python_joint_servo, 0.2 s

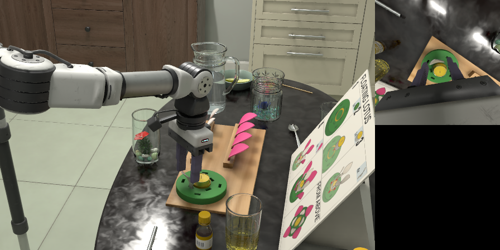R joints 30 91 -104 100 -91 80 9, 717 150 72, -3 -6 -100, -87 50 -1, 46. Torso joints 640. Camera 1177 -743 742, -40 78 -48, 89 46 0
arm.servo_j([0.530, 1.594, -1.809, 1.746, -1.586, 1.396, 0.162])
arm.gripper.move(0.046)
torso.move(0.640)

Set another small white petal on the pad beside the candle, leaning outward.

arm.servo_j([0.497, 1.640, -1.777, 1.766, -1.551, 1.443, 0.024])
